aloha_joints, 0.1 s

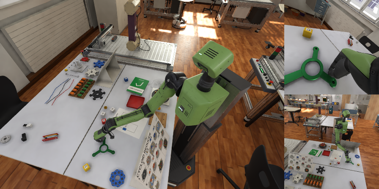R joints 19 11 78 -61 18, 596 -271 736, 0 0 -100, 95 -31 0, 0, tips 15 43 124, 17 54 126, 7 43 69, -10 41 61. Torso joints 687. Base. Camera 576 269 1789, -35 -57 -74, -87 50 3
[0.335, 0.195, 1.354, -1.071, 0.309, 0.00, 0.015, 0.043, 0.124, 0.017, 0.054, 0.126, 0.007, 0.043, 0.069, -0.010, 0.041, 0.061, 0.687, 0.000, 0.000, 0.000]

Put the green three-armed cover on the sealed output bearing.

[0.272, 0.195, 1.447, -1.100, 0.314, 0.00, 0.015, 0.046, 0.122, 0.018, 0.049, 0.125, 0.007, 0.043, 0.068, -0.010, 0.041, 0.061, 0.687, 0.000, 0.000, 0.000]
